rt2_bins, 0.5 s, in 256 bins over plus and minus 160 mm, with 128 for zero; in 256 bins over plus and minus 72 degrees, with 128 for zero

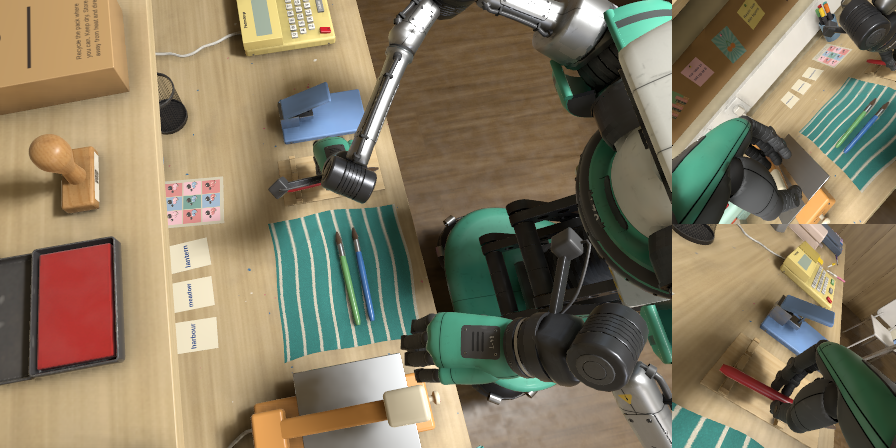R 566 -175 814, 0 2 -100, 4 -100 -2, 8, tips 14 34 125, 24 57 126, 7 58 125, -10 40 61, -21 40 55. L 465 170 1013, 0 0 -100, -96 26 0, 33, tips 15 -23 124, 21 -71 125, 4 -71 125, -12 -72 122, -27 -74 109. Base. Camera 613 224 1651, -5 -34 -94, -99 15 0

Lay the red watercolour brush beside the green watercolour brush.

0 128 128 130 128 128 128 255 129 128 128 128 128 128 128 128 128 128 128 127 128 129 127 128 128 128 128 128 128 166 128 128 128 128 128 128 128 128 128 128 128 128 128 128 128 128 128 128
